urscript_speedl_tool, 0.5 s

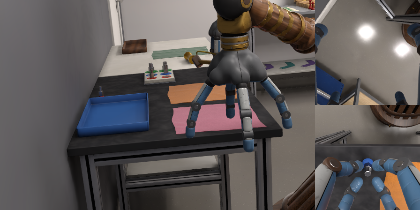R 242 393 1833, 0 100 0, -68 0 -73, 32, tips 0 -25 179, 27 0 179, 0 27 179, -27 0 179. L 151 364 1004, 0 100 0, -2 0 100, 195, tips 0 110 179, 110 0 179, 0 -110 179, -110 0 179. Base. Camera 1255, -3 28 96, 100 9 0

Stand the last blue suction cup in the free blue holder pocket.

speedl(in_tool([0.001, 0.002, 0.046, 0.00, 0.00, 0.00]), a=5) # right
rq_move(239) # right
set_thumb([0.000, 0.021, 0.000]) # right
set_index([-0.020, 0.000, 0.001]) # right
set_middle([0.000, -0.018, 0.001]) # right
set_ring([0.017, 0.000, 0.001]) # right
speedl(in_tool([0.000, 0.000, 0.000, 0.00, 0.00, 0.00]), a=5) # left
rq_move(0) # left
set_thumb([0.000, 0.000, 0.000]) # left
set_index([0.000, 0.000, 0.000]) # left
set_middle([0.000, 0.000, 0.000]) # left
set_ring([0.000, 0.000, 0.000]) # left
set_base([0.000, 0.000, 0.000])
